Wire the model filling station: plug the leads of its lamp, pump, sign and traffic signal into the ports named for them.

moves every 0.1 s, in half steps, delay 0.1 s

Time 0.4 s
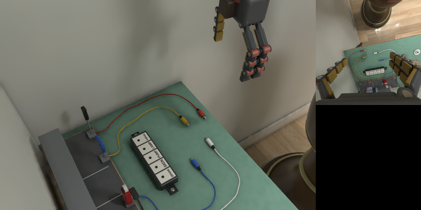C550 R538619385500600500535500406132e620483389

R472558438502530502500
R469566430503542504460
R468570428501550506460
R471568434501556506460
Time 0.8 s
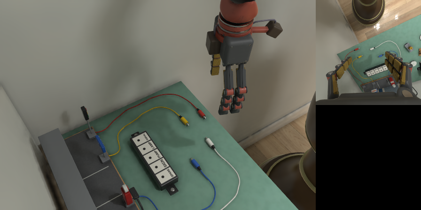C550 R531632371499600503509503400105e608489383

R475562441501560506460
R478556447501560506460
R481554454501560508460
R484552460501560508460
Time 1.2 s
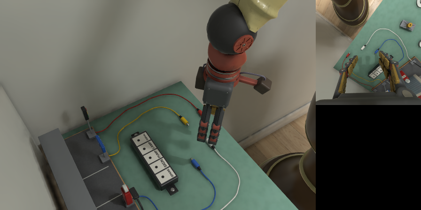C550 R524648358497600506461505408064e594500373

R485552466499560508464
R485552470499560508500
R488550476499554508500
R491546481499546508500
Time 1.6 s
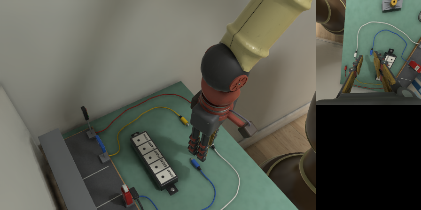C550 R521658351496600508429503430032e588507368

R496538490499532506500
R499528496498516502500
R502514500500506502500
hold
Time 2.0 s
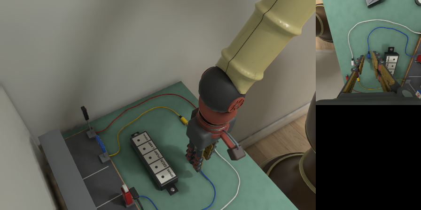C550 R520666349495599509416500446028e584513364

R502498502
hold
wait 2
R500496502
R501494504
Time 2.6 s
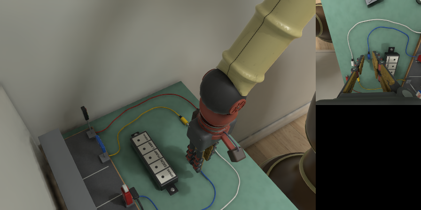C550 R520667349494599509416500446028e584513364

hold
hold
hold
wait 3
R502506500500500500496
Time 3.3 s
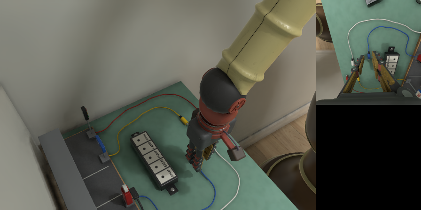C550 R520666349494599509416500446028e584513364

R500516498
R500524498
R500526500
R502524502
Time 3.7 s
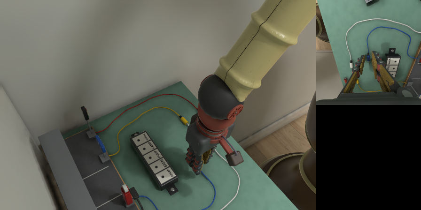C550 R520670348494599510416500446024e582516363

R502520502
R502512502
R502508502
R500502502
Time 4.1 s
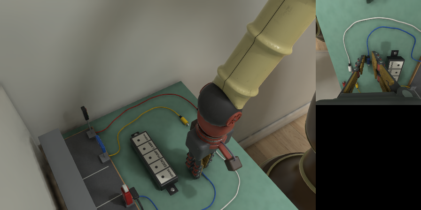C550 R520675348494599510416500446024e580519362

hold
hold
R500500502500500500477
hold
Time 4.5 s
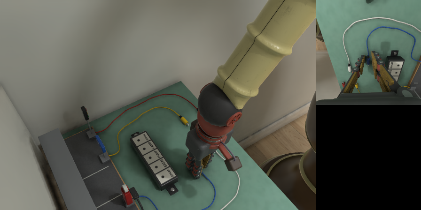C550 R520675348494599509416500446024e579519362

R503500504
hold
hold
hold
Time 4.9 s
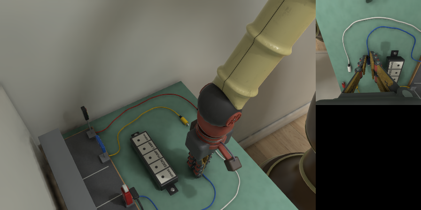C550 R520675348494599509416500446012e579519363

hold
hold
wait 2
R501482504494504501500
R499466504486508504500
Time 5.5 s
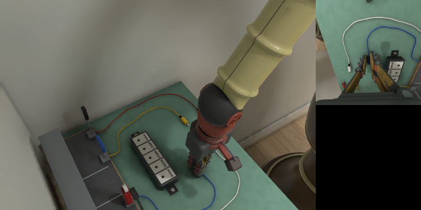C550 R520675348494599509416500446011e579519362

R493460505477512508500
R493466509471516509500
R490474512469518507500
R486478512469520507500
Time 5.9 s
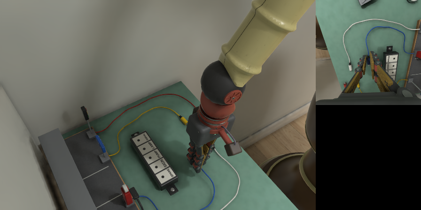C550 R519669349490599496412489454012e583513369

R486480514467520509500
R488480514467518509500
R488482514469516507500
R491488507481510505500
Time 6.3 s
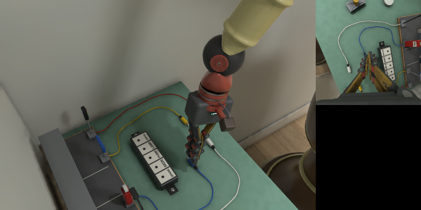C550 R516665352482595475408475471000e587512379

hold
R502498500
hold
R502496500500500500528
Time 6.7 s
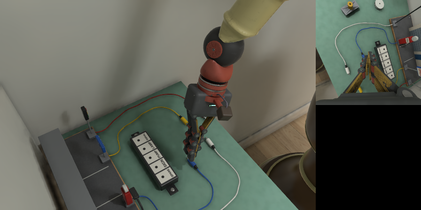C550 R515664353479592468407471477000e589514382

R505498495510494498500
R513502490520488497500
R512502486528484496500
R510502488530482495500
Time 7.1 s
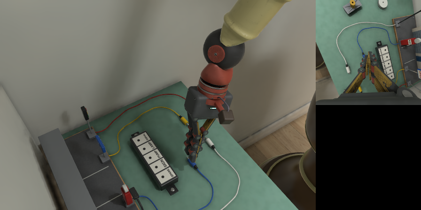C550 R516664352481595473408474471000e588512380

R507502491530480495500
R507502495529480493500
R506500497529480491500
R504500499527480492500
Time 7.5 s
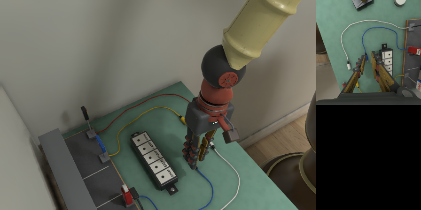C550 R517665350489599494413487452028e583511369

R502502502523484492500
R504502501517488493500
hold
R502496502502498500500
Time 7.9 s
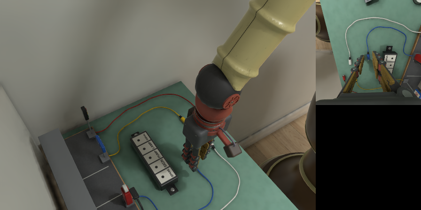C550 R518666349494600508418499443028e581513365

hold
hold
R500498502
hold
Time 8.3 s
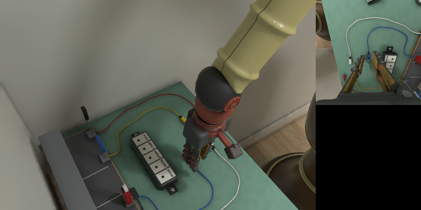C550 R518666349494599508419500442028e581513364

hold
hold
R500506502500500500496
R500516502
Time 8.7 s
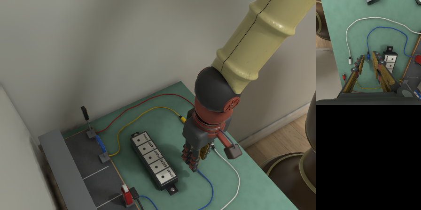C550 R518667349494599508419500442028e581513364

R500524502
R500524502
R500522502
R502520502
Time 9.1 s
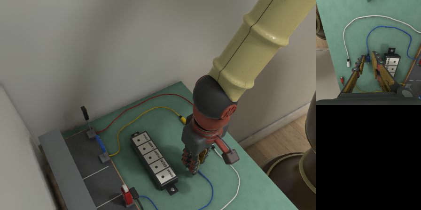C550 R518672349494599509419500442024e579516364

R502514502
R502508502
hold
hold
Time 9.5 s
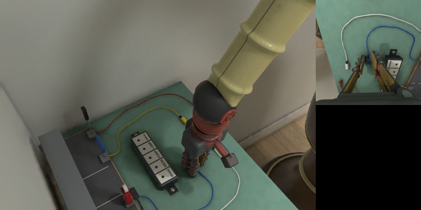C550 R518675349494599508419500442024e577519363

R502500502500500500476
hold
hold
hold
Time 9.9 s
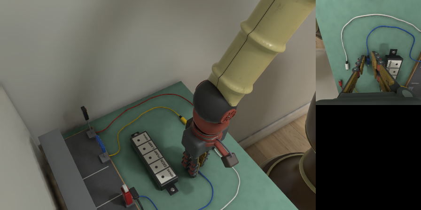C550 R517675349494599508419499442018e577519363

hold
R502498502
hold
hold
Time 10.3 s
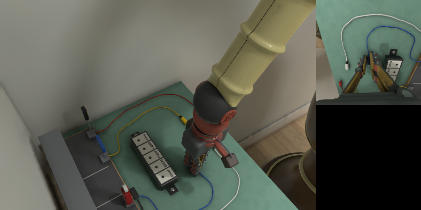C550 R518675349494599508419500442011e577519363

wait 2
R501482504494504503500
R499466504488508504500
R495460507479512507500
R493466509471516509500
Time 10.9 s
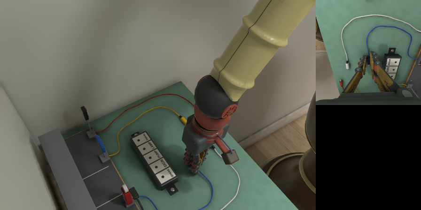C550 R517671350492600503417495445011e580514367

R492474511467520509500
R488476512467520507500
R488480512469520507500
R488482512467520507500
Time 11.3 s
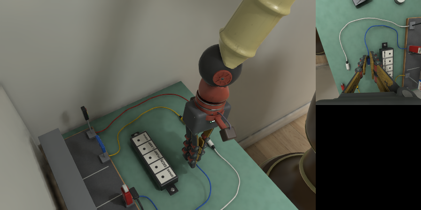C550 R515666352485597482411479460011e583511377

R490484512467518507500
R488484512467518507500
R486486514467520507500
R486488514467520507500
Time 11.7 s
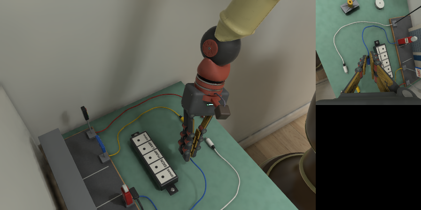C550 R513664354478591465408469477011e587514384

R486488514466518505500
R486488514464518506500
R484488517464518506500
R486490516466518503500
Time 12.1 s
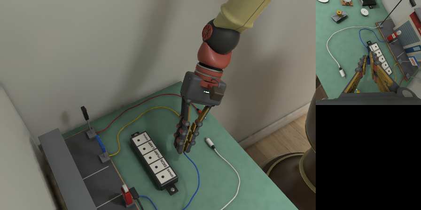C550 R509662357468579448407462498011e590520392

R486490516466518501500
R486494516466518501500
R484494517466518501500
R486492514466518501500
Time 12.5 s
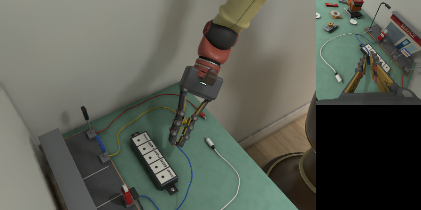C550 R506660361460564434409463520011e588527399

R488494514466518501500
R488494514466516501500
R488494512465516499500
R489496510465516497500
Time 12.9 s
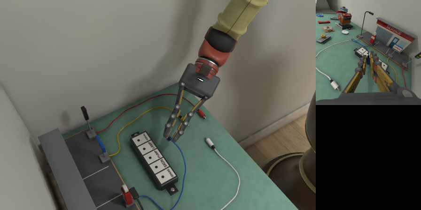C550 R503659364451546426413471540011e585535405

R491496507465514497500
R491496507465514499500
R491496505464512500500
R492496501463510498500
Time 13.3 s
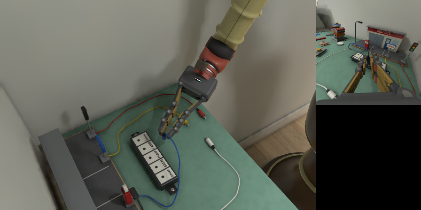C550 R500659366444527422418484554011e580545410

R484500488471506498500
R476504475482504499500
R474504464492502499500
R476502463
